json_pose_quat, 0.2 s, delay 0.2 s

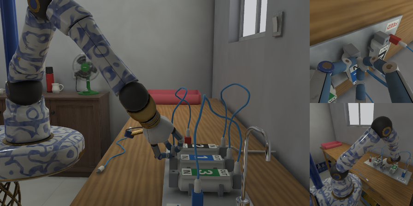R 546 -56 94, 38 55 -74, 46 58 67, 16, tips 0 -20 147, 13 4 147, -13 5 147. Base. Camera 548 -875 384, -7 98 -17, 100 7 -1
{"arm": {"position": [0.546, -0.056, 0.094], "rotation": [0.099, 0.300, 0.883, 0.347], "gripper": 0.016, "thumb": [0.000, -0.020, 0.147], "index": [0.013, 0.004, 0.147], "middle": [-0.013, 0.005, 0.147]}, "base": [0.000, 0.000, 0.000]}

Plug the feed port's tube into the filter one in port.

{"arm": {"position": [0.547, -0.054, 0.097], "rotation": [0.093, 0.306, 0.909, 0.267], "gripper": 0.022, "thumb": [0.000, -0.023, 0.147], "index": [0.016, 0.006, 0.148], "middle": [-0.015, 0.007, 0.147]}}
